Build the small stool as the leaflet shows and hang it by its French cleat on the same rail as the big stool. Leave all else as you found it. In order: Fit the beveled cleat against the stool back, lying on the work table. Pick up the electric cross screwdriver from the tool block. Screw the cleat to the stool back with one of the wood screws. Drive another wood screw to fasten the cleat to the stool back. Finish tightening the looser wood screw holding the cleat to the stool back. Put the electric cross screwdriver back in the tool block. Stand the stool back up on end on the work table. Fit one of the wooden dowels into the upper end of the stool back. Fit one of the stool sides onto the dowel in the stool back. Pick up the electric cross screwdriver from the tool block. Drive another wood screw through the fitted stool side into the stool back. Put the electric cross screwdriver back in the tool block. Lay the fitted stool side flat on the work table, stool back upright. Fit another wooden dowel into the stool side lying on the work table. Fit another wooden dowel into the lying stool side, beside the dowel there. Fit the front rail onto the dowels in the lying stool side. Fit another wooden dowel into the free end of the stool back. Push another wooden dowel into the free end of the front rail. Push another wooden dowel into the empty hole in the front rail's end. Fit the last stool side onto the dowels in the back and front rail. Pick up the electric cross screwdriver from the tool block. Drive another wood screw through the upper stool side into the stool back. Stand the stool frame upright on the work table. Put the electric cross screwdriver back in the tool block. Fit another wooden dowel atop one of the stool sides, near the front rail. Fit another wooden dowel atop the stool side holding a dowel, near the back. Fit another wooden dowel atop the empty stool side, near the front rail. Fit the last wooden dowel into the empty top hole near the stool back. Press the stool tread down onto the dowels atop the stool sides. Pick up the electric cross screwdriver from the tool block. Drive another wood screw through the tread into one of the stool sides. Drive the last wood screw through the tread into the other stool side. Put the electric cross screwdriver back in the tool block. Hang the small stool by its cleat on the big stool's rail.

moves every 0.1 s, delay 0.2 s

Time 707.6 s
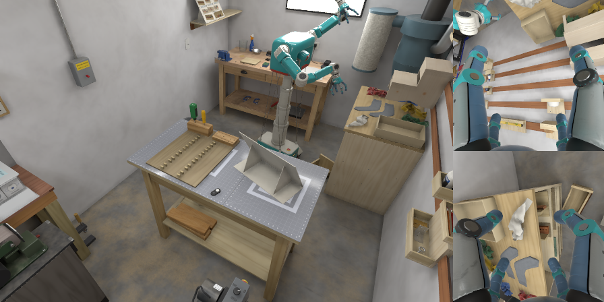C539 R739748750536588470499533594090t500448624i551500623m500552623r448500623e654718747 L754626836535568436540551576126t500573623i573500623m500427623r427500623e771633917

R500499500 L499499499 B508434507
hold
R501497504
R499496505
hold
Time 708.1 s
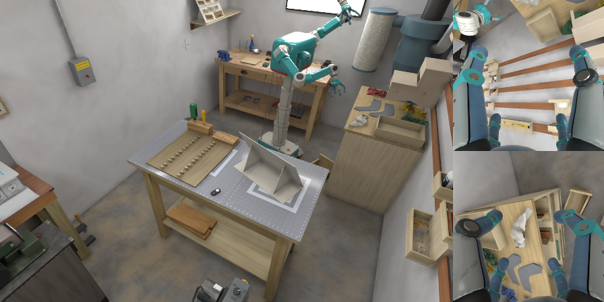C539 R738748747535588469501533594090t500448624i551500623m500552623r448500623e648718747 L756626832533568435542551575126t500573623i573500623m500427623r427500623e775633909

hold
R500501496
R501499501
hold
hold
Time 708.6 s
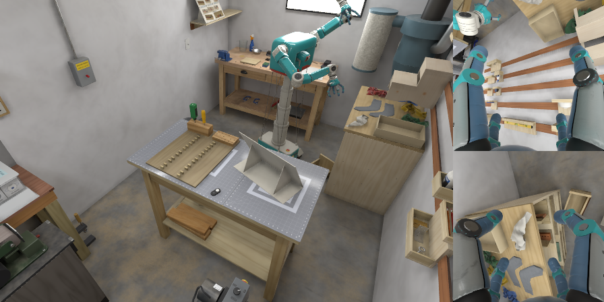C539 R733748743533588467505533594090t500448624i551500623m500552623r448500623e645718747 L753626827530568434545551573126t500573623i573500623m500427623r427500623e775633906

L497499501 B500501494
R497500496 L501502494501501500500
R495501494500501500500 L503507489503502499500
R503498504 L508509493503501498500
R507498506500499500500 L516517493505501498500
